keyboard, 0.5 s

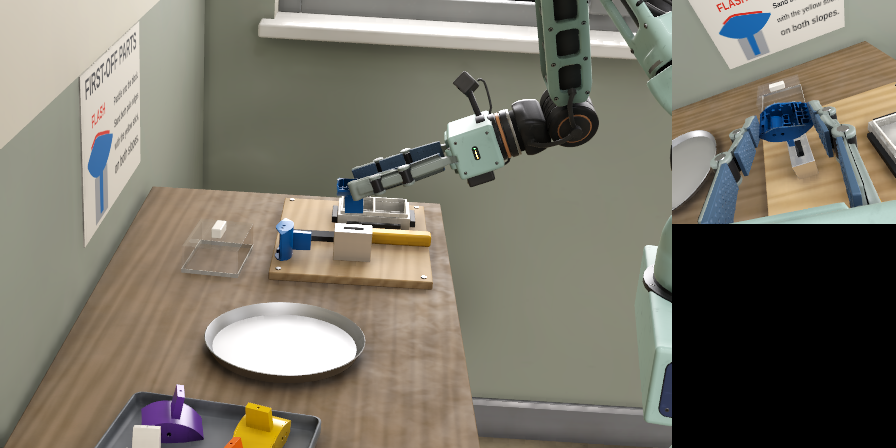R 68 480 1436, -92 40 6, 9 5 99, 61. Base. Camera 1427, 2 36 93, 100 -5 0

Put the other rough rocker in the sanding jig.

> d2 f9 w6 i3 q2 j3 x10
